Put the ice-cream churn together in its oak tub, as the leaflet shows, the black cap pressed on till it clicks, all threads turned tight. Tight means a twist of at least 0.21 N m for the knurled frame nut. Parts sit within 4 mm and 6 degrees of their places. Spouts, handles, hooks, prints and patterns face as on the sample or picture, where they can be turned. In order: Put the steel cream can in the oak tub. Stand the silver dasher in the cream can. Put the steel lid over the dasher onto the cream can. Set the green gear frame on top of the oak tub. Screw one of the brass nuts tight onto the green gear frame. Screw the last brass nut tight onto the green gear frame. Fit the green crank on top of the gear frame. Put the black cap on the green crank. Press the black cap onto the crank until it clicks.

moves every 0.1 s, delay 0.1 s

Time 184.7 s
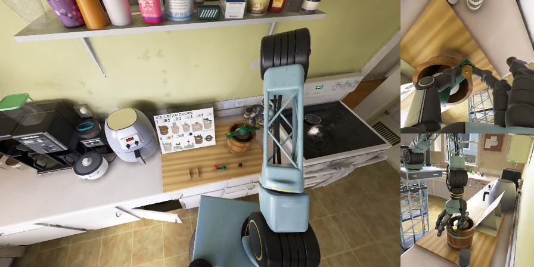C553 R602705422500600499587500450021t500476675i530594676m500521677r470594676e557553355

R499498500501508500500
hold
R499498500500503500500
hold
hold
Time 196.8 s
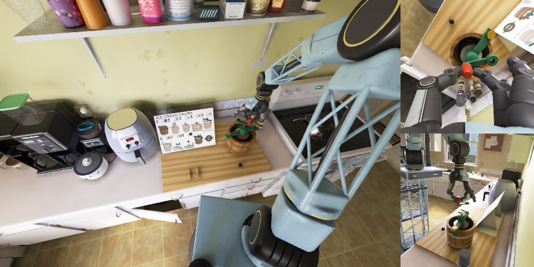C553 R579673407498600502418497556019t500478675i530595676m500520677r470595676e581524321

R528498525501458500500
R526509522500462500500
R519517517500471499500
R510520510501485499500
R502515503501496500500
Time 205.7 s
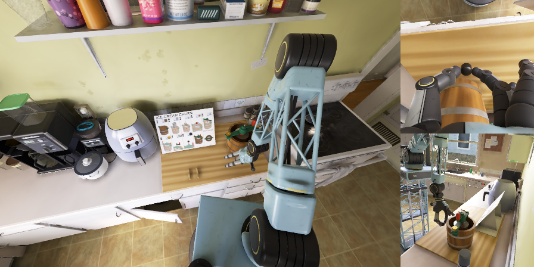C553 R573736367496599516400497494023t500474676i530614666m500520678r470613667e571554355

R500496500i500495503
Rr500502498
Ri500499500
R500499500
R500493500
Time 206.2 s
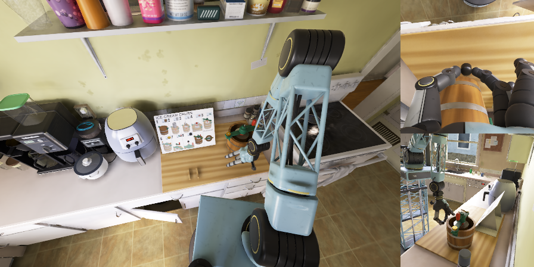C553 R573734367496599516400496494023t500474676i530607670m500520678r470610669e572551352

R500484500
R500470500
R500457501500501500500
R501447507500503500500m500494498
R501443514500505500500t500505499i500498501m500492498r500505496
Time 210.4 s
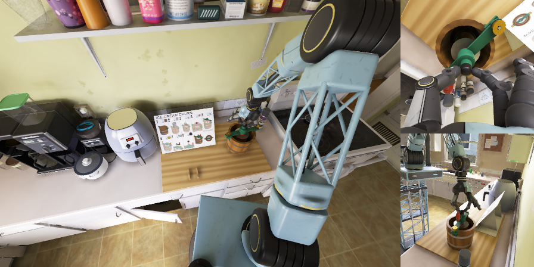C553 R574692413505599515415496552022t500474676i530604671m500519677r470606671e570531333

R500500500t500499500i500504498m500501500r500502499
R500499500
R500498500t500499500m500501500r500501499
R501497500498500501500t500499500m500501500
R501495500496500502500t500497500m500503500
R502493501494500503500t500495500m500504500
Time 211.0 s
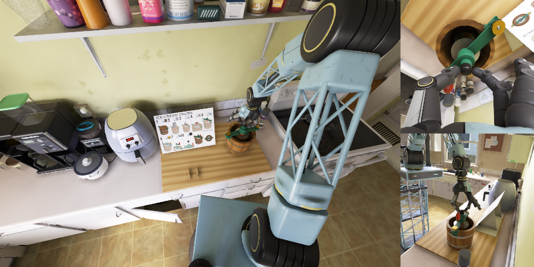C553 R574691413505599515415496552026t500472676i530607670m500521678r470607670e571531332

R502491501493500504500t500497500i500504497m500505500r500504497
R502492501493500505500t500499500i500511493m500504500r500510492
R502494500494500504500t500501500i500513490m500503500r500513490
R501497499496500503500i500512491r500512491
R500498500i500506494r500508494
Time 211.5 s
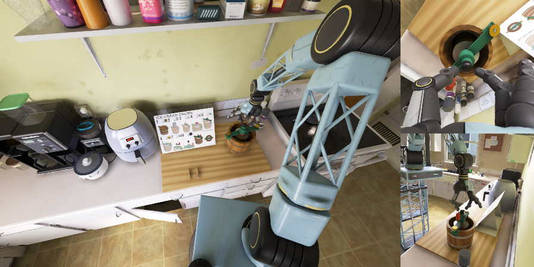C553 R575687412498600504415497552034t500469676i530617664m500527678r470615664e578532332

Ri500508493r500505496
Ri500505496
Rt500502500i500505495m500499500r500502498
R500497500t500505500m500496500
R500494500t500505500i500502498
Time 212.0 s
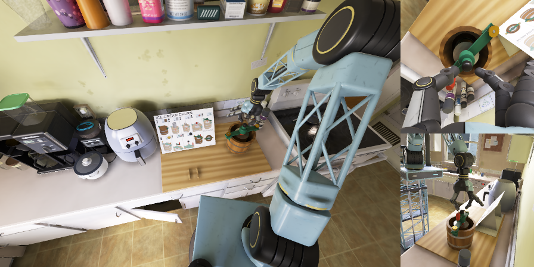C553 R575687413497600502415496552034t500470676i530623659m500527678r470624658e579532332

R500494500t500505500m500496500
R500497500t500505500m500496500
R500499500t500505500m500496500
Rt500505500m500496500
Rt500505500m500496500
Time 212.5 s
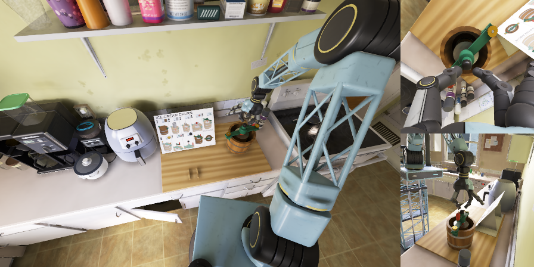C553 R575685413497600502415496552021t500477676i530625656m500522678r470624657e579532331

R500501500t500505500m500496500
R500502500t500505500m500496500
R500502500t500505500m500496500
R500503500t500505500m500496500
R500504500t500505500m500496500
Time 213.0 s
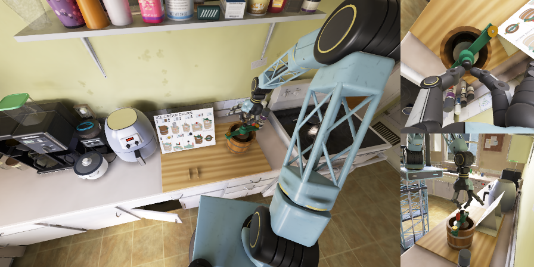C553 R575685413497600502415496552009t500483676i530625656m500516678r470624657e579532332

R500507500t500505500m500496500
R500508500t500505500m500496500
R500509499m500496500
R501511499t500504498i500498502m500492497r500498502
R500514500i500495504r500496504
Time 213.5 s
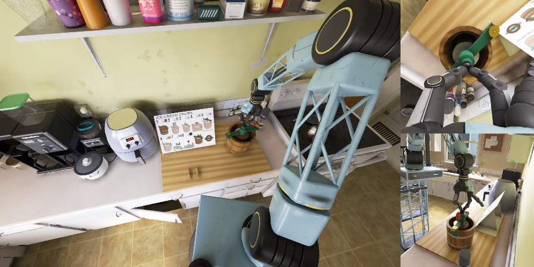C553 R575688413497600502415496552001t500489676i530625657m500514679r470624657e579533334

R500516500i500494505r500495505
Rr500495504
R500515500i500497503r500499501
hold
Ri500498502r500499501
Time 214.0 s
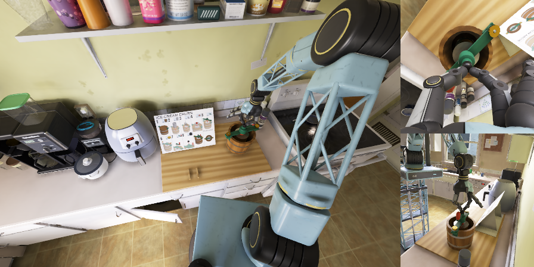C553 R575688413497600503415496552002t500489675i530619661m500515678r470619662e579534335

R500514500i500499500r500499501
R500507500t500499500i500502498m500496498r500500499
R500500500t500489501i500505496m500506500r500503497
R500495500t500481501i500507494m500513500r500505496
R500491499t500480501m500515501r500508492
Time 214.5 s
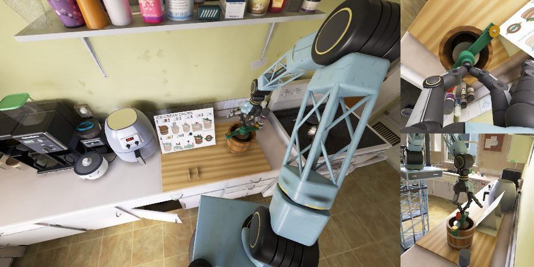C553 R575688413497600502415496552003t500488674i530620661m500514677r470618663e579533333

R500492499r500508493
Rt500493500r500505496
Rt500498500r500505496
R500502500r500501499
R500504500
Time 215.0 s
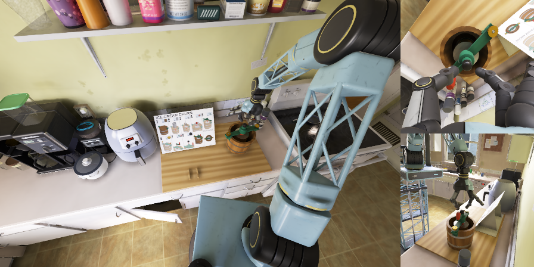C553 R575686412497600502415496552037t500469676i530624657m500529678r470625657e579532332

R500506500
R500508500r500501499
R500509500r500502498
R500509500
R500509500
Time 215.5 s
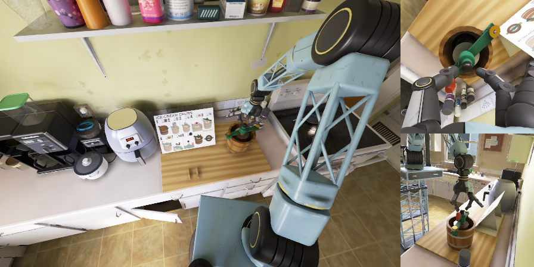C553 R575689413497600502415496552037t500469676i530624657m500529678r470623659e579534334

R500507500
R500505500
hold
hold
hold
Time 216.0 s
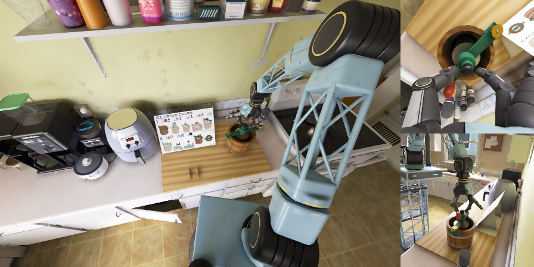C553 R575692413497600502415496552037t500469676i530624657m500529678r470623659e579535336

R500500499t500501500m500498500r500502498
R500501499t500505500m500495500
R500501500
Rm500495500
Rt500505500m500495500
Rt500504500m500495500
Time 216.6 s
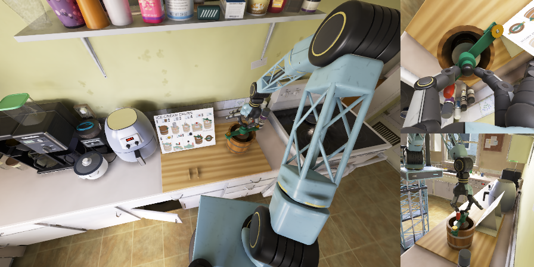C553 R575692413497600502415496552028t500473676i530624657m500524678r470622660e579535336

Rt500504500m500499500
Rt500504500
Rt500502499i500499501m500495498r500502498
Rt500504498i500495505m500489496r500499500
Rt500506497i500493506m500485495r500495504
R500499500t500506498i500493506m500487496r500493506
R500497499i500492506r500494505
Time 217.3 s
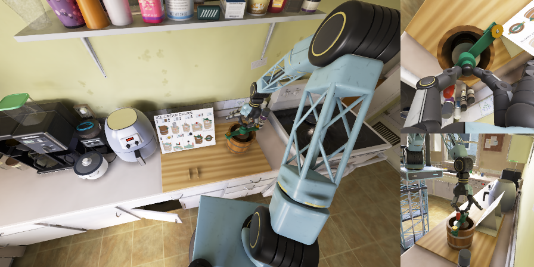C553 R575692413497600502415496552021t500476675i530621660m500521678r470617663e580535336

Ri500492506r500495503
Ri500492506r500495503
Ri500492505
Ri500492505r500501499
Rt500505498i500496502m500491497r500504498
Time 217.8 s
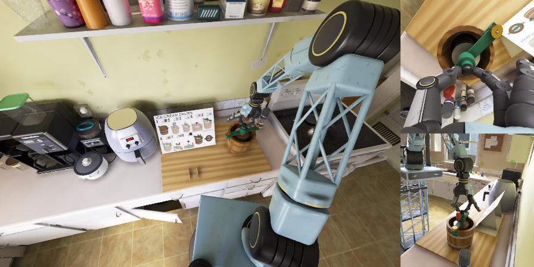C553 R575692412497600502415496552021t500476675i530610669m500521678r470604673e579535335

R501497500t500502499i500502499m500497499r500503498
R501496500t500499500i500505497m500501500r500502499
R500496500
R500495499t500499500r500498501
R500490499t500498500m500500499r500499500
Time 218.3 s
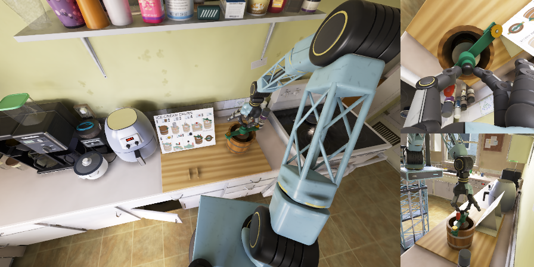C553 R575691413497600502415496552024t500475676i530609669m500523679r470606672e579535335

R500482500t500496500i500502499m500503500r500502499
R500466500t500493500i500506496m500507500r500508495
R500452500t500490500i500509493m500510500r500514490
R500443499t500488500m500512500r500510492
R500445499t500487500i500508493m500512500r500506495
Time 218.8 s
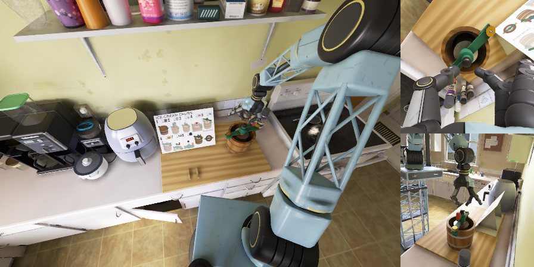C553 R575678412497600503415496552035t500469676i530615665m500528678r470611668e578528327

R500458500t500487500i500509492m500512500r500505496
R500474501t500487500m500512500r500513489
R500489501t500487500i500505496m500512500
Rt500487500i500505496m500512500r500510491
Rt500487500i500504496m500512500r500505496
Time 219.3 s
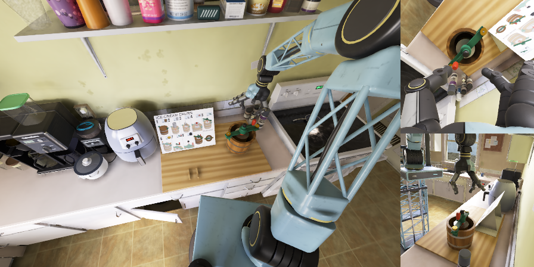C553 R575659413497600503415496552070t500452676i530621660m500546678r470619662e576521318

Rt500487500i500502498m500512500r500505496
Rt500487500i500502498m500512500
Rt500487500i500504497m500512500r500503497
Rt500487500m500512500
Rt500487500i500502498m500512500
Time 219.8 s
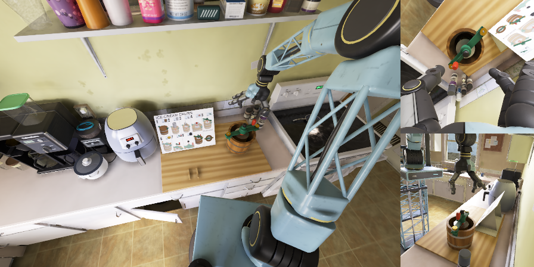C553 R575659413497600502415496552105t500434676i530623659m500563679r470625657e576521318

Rt500488500m500512500
Rt500489500m500512499
Rt500487500m500512500
Rt500488500m500512499
Rt500493501m500509500
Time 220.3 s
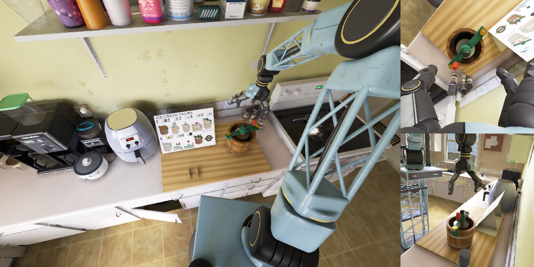C553 R575659413497600502415496552141t500417676i530625657m500582678r470625657e576522318

Rt500496500
Rt500497499
Rt500498499
hold
hold
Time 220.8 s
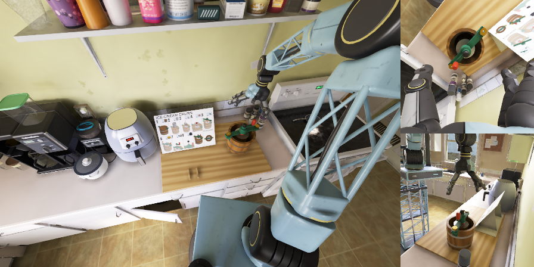C553 R575659413497600502415496552152t500408676i530625657m500591678r470625657e576522318

hold
hold
hold
hold
hold
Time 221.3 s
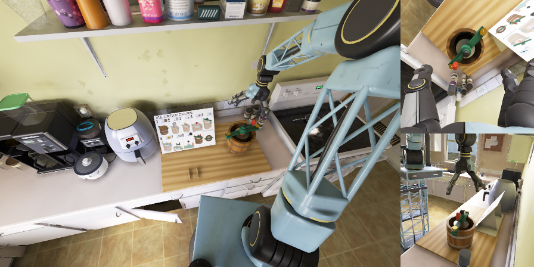C553 R575659413497600502415496552152t500408676i530625657m500591678r470625657e576522318

done
